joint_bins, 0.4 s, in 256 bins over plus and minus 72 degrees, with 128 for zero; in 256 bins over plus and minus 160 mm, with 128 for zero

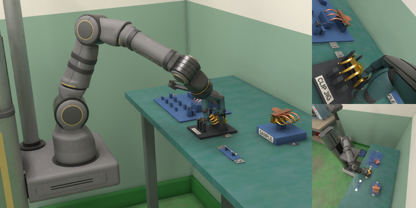R joints 6 15 -41 103 55 58 -90, 451 -203 846, 5 2 -100, 94 32 5, 19, tips 13 18 104, 13 62 105, 5 36 63. Torso joints 357. Base. Camera -163 -1525 1399, 30 90 -32, 94 -33 -5

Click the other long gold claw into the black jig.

127 128 128 129 127 126 129 58 128 128 128 128 128 128 128 128 128 128 128 128 128
